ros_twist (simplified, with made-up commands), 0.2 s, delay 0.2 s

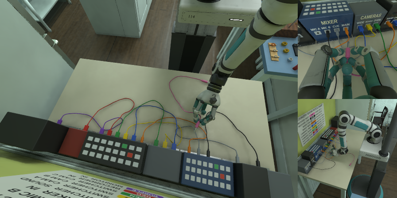R 548 76 87, 80 -19 -57, -58 -47 -66, 23, tips 0 -28 146, 27 -9 147, 5 8 145, 12 -17 93, -8 -3 146. Base. Camera 762 -85 735, -39 -15 -91, -21 97 -7

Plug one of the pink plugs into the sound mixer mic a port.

twist: {linear: {x: 0.101, y: 0.172, z: -0.018}, angular: {x: 0.03, y: -0.01, z: 0.37}}
gripper: {position: 0.008}
thumb: {thumb_x: 0.000, thumb_y: 0.000, thumb_z: 0.000}
index: {index_x: 0.000, index_y: 0.000, index_z: 0.000}
middle: {middle_x: 0.000, middle_y: 0.000, middle_z: 0.000}
ring: {ring_x: 0.000, ring_y: 0.000, ring_z: 0.000}
little: {little_x: 0.000, little_y: 0.000, little_z: 0.000}
cmd_vel: {linear: {x: 0.000, y: 0.000}, angular: {z: 0.00}}
